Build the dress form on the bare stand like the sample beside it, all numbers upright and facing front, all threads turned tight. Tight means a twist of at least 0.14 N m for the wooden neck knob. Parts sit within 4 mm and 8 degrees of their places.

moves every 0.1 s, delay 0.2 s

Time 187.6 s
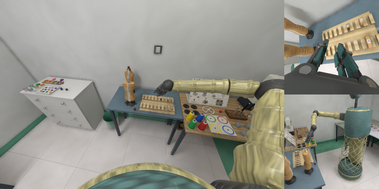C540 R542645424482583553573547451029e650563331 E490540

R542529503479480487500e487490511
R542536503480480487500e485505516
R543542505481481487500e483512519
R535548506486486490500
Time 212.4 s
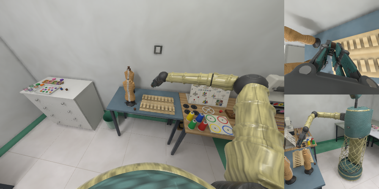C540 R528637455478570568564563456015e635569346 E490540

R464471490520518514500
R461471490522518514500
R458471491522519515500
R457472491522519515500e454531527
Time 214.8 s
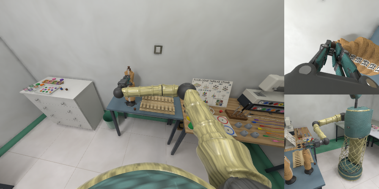C540 R465616447515500599500600500015e574596371 E490540

R500506500
R500505499
R499505499
R499504500
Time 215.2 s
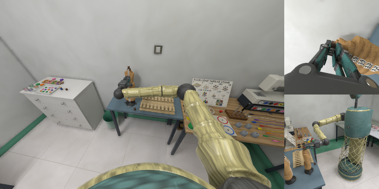C540 R465618447515500599499600500015e574597370 E490540

R500502500
Re501505499
hold
hold
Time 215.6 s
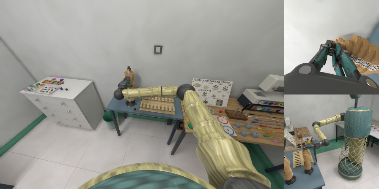C540 R465619447515500599500600500015e574599370 E490540

R500498500500500500510
R500497500500501500507
hold
hold
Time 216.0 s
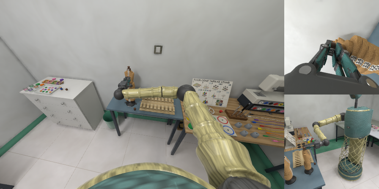C540 R465619447516500599499600500023e574599370 E490540

R499500500
hold
hold
R498502490
R497503481499499500525
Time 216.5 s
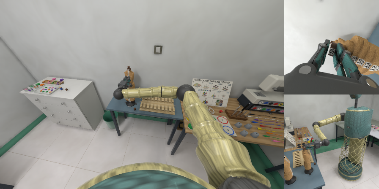C540 R465619447516500599499600500022e573599370 E490540

R497492479494494500500
R498480483488488501500
R500479491482484501500
R500486497478480500500
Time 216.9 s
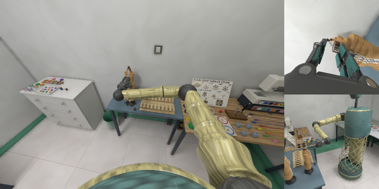C540 R464616439507509599500600491047e580596370 E490540

R500490500476480498500e539479492
R500490499474481497500
R501489499472484495500
R501488500471488493500
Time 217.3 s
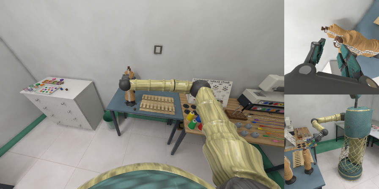C540 R464612438481543588510590458047e594586367 E490540

R501488500470494492500
R501487500469501492500e478477506
R503488500470507493500
R503490500471512493500
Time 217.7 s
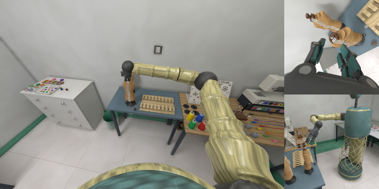C540 R466606438483582554523557421047e591573368 E490540

R503490500473517495500
R503489500475520496500
R505491501477520498500
R506492502480519500500e475501503
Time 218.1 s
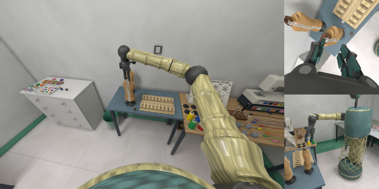C540 R467602438497597524507524403047e575566371 E490540

R507499502485514500500
R507505501491509500500
R504505500496505500500
hold
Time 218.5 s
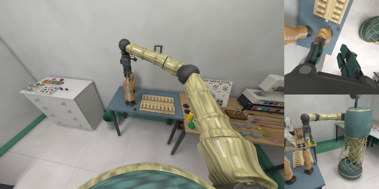C540 R470601439500600501485501401047e568567372 E490540

hold
hold
hold
hold
